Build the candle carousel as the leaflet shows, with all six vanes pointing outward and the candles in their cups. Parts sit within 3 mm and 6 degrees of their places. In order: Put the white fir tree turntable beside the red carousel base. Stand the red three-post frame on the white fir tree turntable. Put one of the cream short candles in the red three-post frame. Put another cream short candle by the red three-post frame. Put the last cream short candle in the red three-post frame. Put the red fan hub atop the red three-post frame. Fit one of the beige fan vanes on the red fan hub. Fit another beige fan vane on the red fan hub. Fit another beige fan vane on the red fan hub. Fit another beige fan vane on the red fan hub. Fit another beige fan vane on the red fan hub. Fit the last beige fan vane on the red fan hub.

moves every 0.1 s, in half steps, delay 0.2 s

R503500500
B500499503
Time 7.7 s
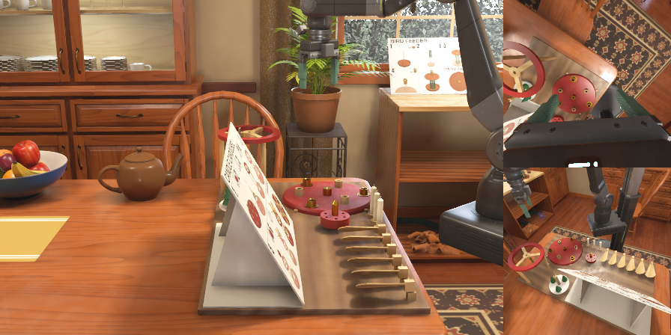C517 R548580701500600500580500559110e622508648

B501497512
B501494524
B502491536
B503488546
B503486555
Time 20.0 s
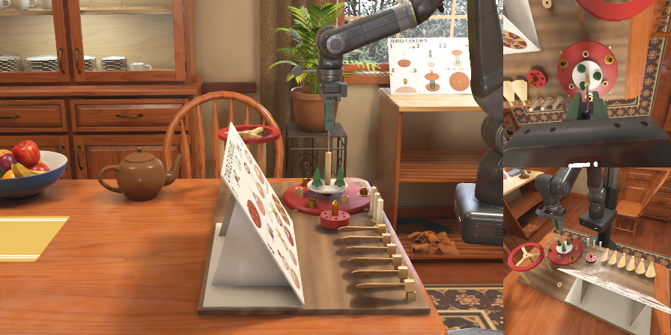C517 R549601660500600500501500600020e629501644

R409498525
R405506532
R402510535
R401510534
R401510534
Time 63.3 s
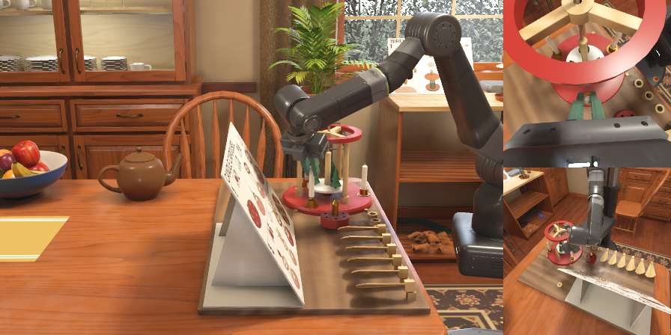C517 R539627640525587543586500450012e607537625

R502512501
R503514500
R503518500
R502520501
R502518501
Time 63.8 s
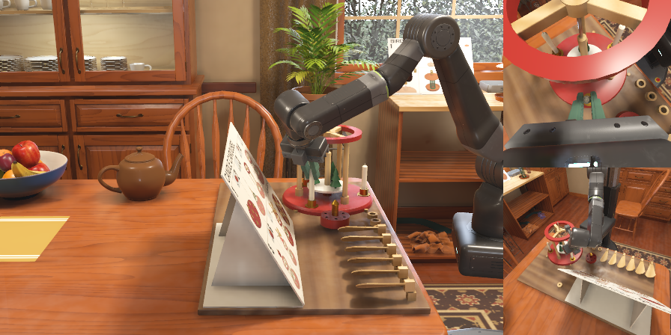C517 R539629640525586544586501450012e606538624

R503514502
hold
R502502501
hold
hold
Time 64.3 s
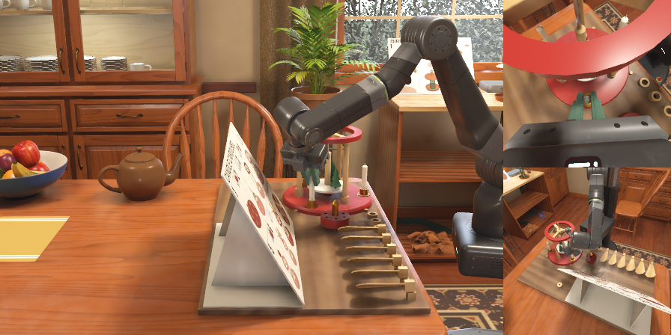C517 R539633640525586544586501450012e604539624

R502500501500500500511
hold
hold
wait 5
R496488492499500502514
R493474480499498502500
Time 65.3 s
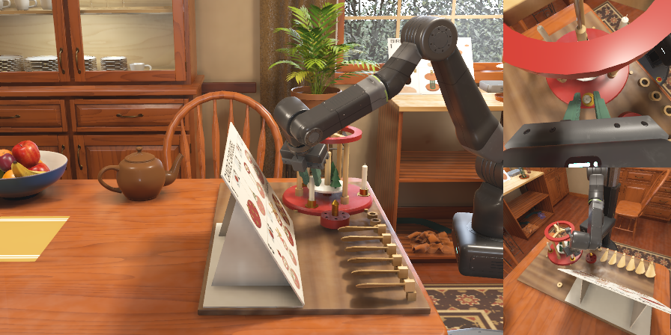C517 R539633640525586544586501450023e604539624

R493466462495488504500
R497464450489476505500
R514476441478456506500
R529492434468438509500
R535498432465432507500
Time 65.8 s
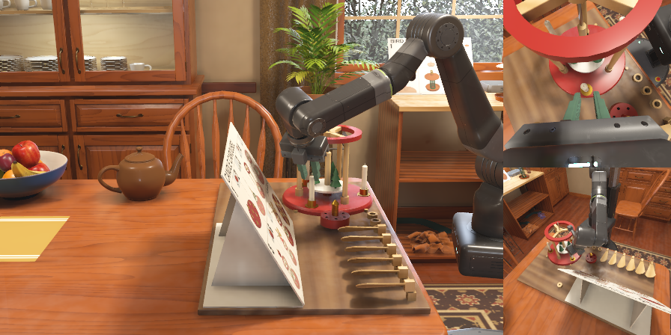C517 R537626632519588543591501458023e608537622

R537502433464432501500
R536516444464432496500
R535530459465432494500
R528536476472446491500
R520532490480462493500
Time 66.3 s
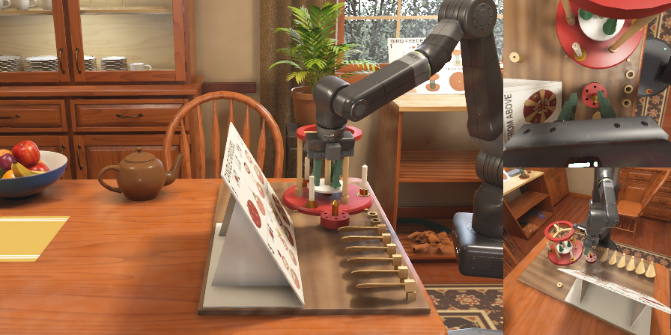C517 R547627613497599513596500527038e628526626

R510522497489480495500
hold
hold
R502500501500500500500
R502502501
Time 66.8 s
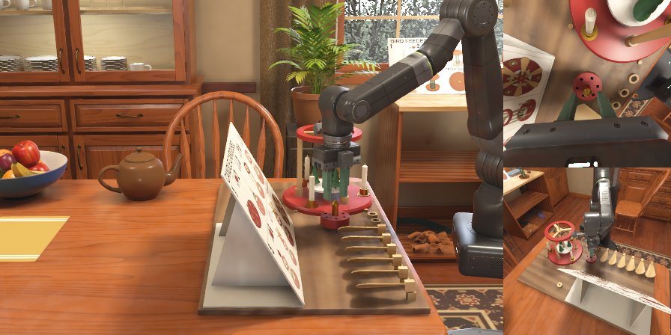C517 R550633610500600500587500549037e627526627

R503512502
R503524502
R502534504
R502540504
R502536501
R502526501
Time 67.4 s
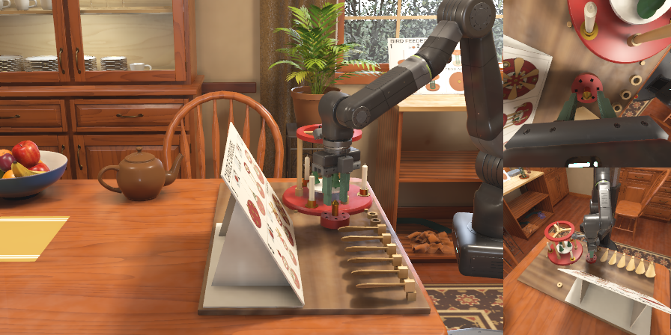C517 R550637611500600500587500549037e625527626

R503514502
R502506501
hold
R503500500500500500462
hold
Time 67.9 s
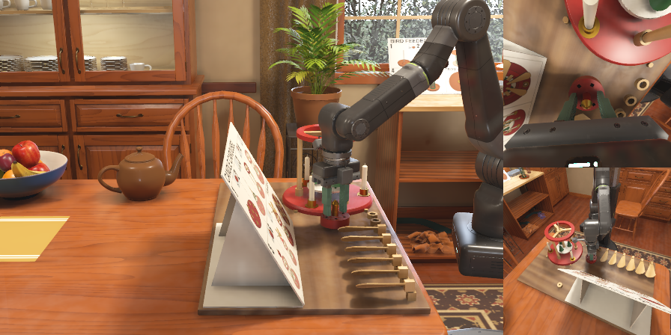C517 R550643611500600500587500549037e622529625

hold
hold
hold
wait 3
R502486501
R500466503
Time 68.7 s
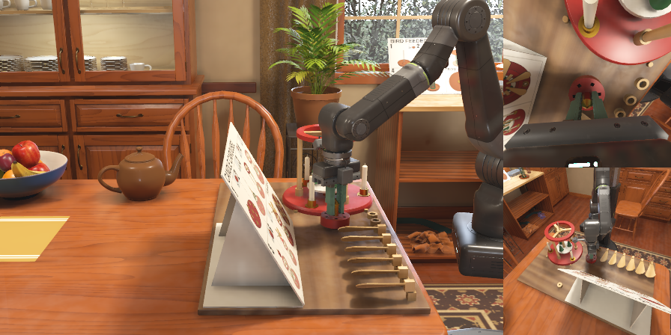C517 R550643611500600500587500549018e622529625

R500448503
R501432506
R503418512
R503408520
R503402527
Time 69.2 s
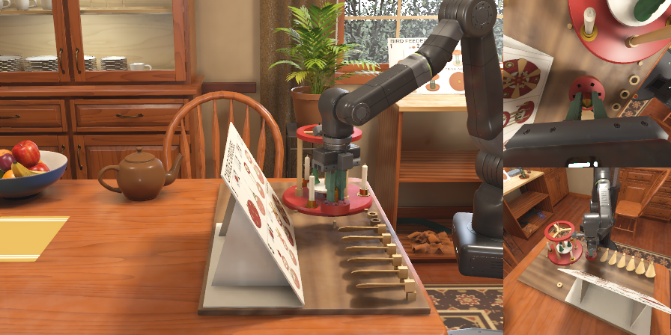C517 R550632611500600500587500549018e628526627

R502400531
R504400532501498498500
R502400534
R503406547
R503416560
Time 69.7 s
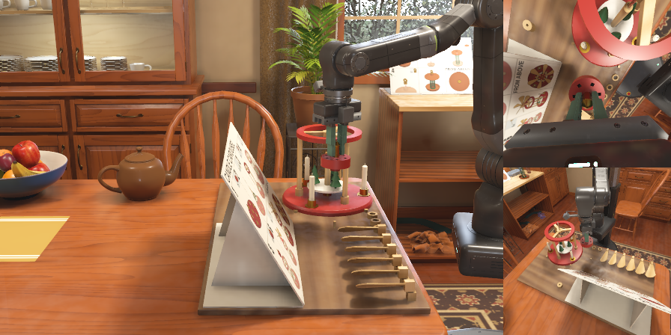C517 R551605618500600500587500550018e638522634

R503426574
R502434581501502498500
R504444590
R503454594
R502474598
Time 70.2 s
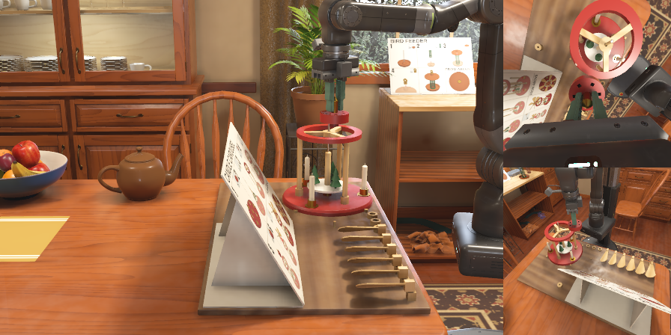C517 R551582635501600500587499549018e643520639

R503494594
R501514566
R502524531
R501520508
R502508501
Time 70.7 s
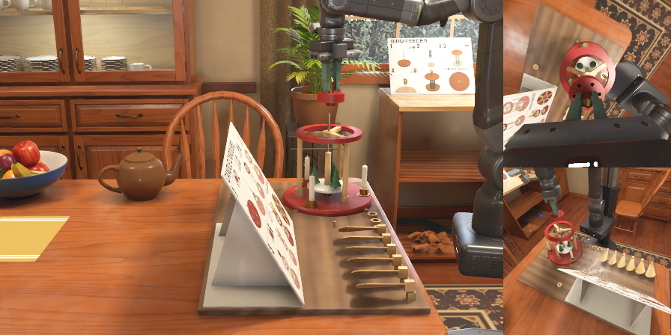C517 R552576659501600500587499549018e642520644

hold
hold
R500506500
R500512500
R501514498
R503516500
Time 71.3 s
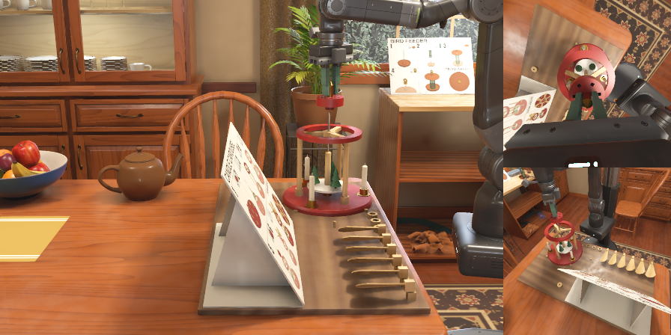C517 R551579661501600501587499549018e642520644

R503520500
R502522501
R502522501
R503520500
R501512498
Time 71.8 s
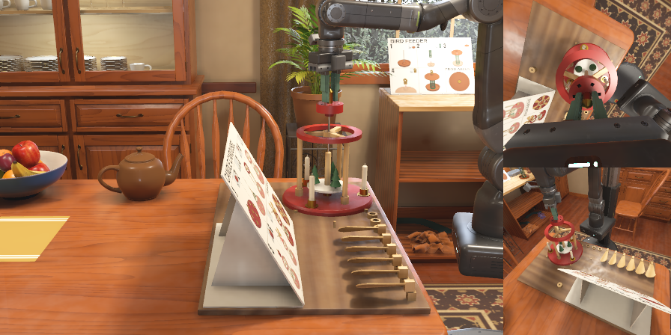C517 R551584661501600501587499549018e642520644

hold
hold
R502504501500500500510
hold
hold
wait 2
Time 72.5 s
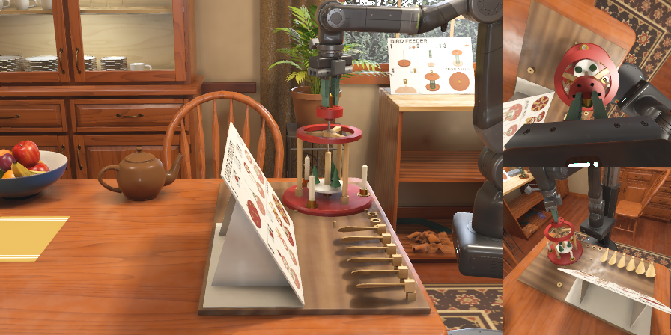C517 R551586661501600501587499549021e641520644

hold
R503500500
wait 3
R502486501
R502468501
R503454500
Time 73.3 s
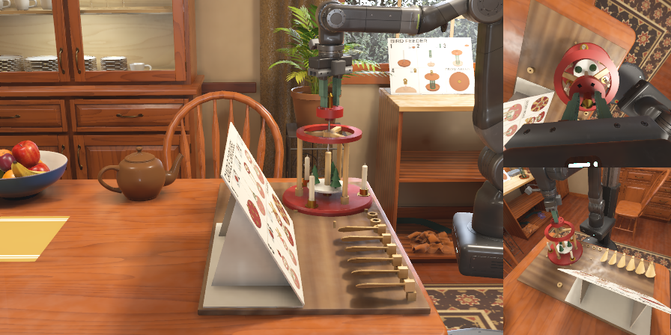C517 R551586661501600501587499549028e642520644

R505448494500496500500
R516466462500486500500
R528492424500476500500
R537514403500468500500
R539530397500464500500
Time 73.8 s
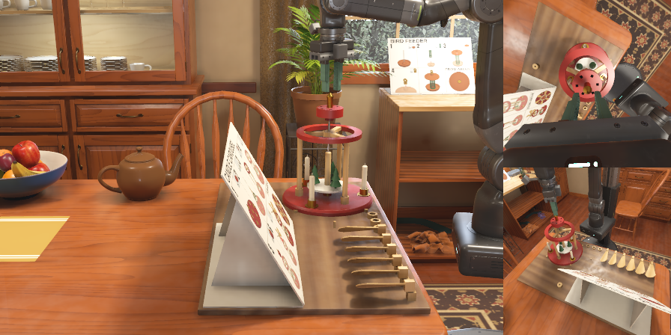C517 R552575657501600501585499553028e644520644

R538548401499464502500
R535564409497464500500
R530578418498464499500
R527586423498464499500
R526590427497464500500
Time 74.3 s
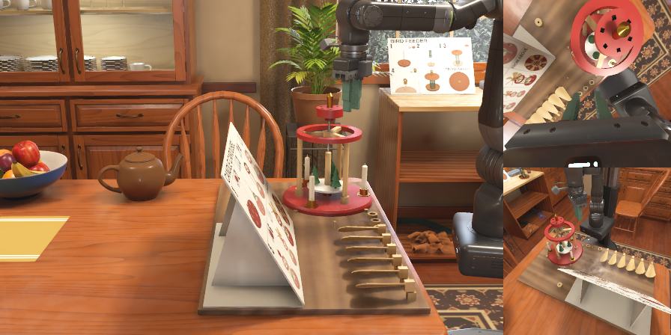C517 R563587628500600501560499580028e654518640

R526590427499464502500
R526590427499464502500
R526590427497464500500
R525588429498464499500
R525590429498466499500
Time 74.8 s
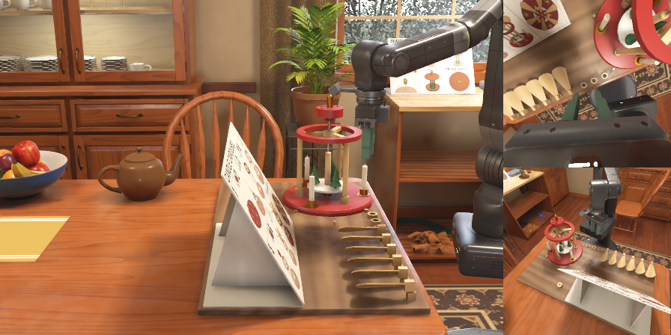C517 R569609609500600501532499595028e651519636

R522590439498470499500
R518584456497476498500
R509566477498486496500
R505544494
R503520500498500499500
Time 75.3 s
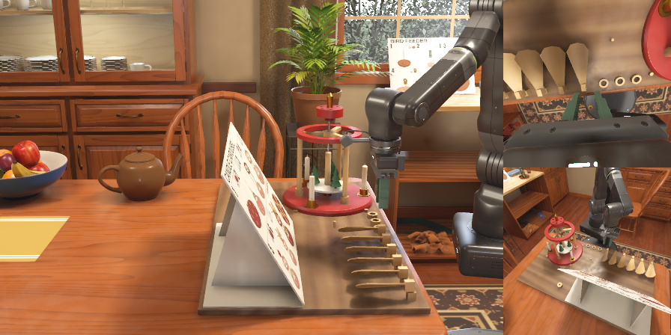C517 R575634591501600501502499600028e642522624

R502506501
hold
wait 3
R499502502
hold
hold
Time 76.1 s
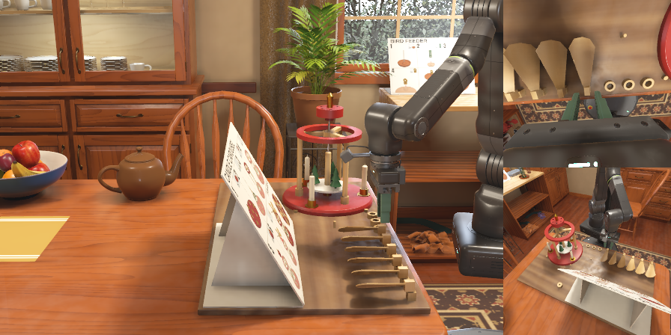C517 R576639590503600500500500600028e639523622

hold
R503512502
R503522502
R503526502
R502524501
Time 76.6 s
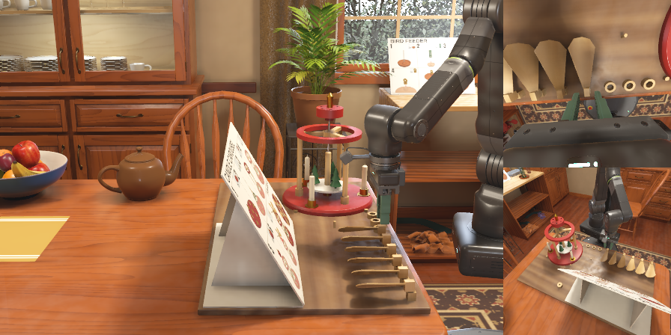C517 R576642590503600500500500600028e638524621

R502514501
hold
R502502501
R502502501500500500472
hold
hold
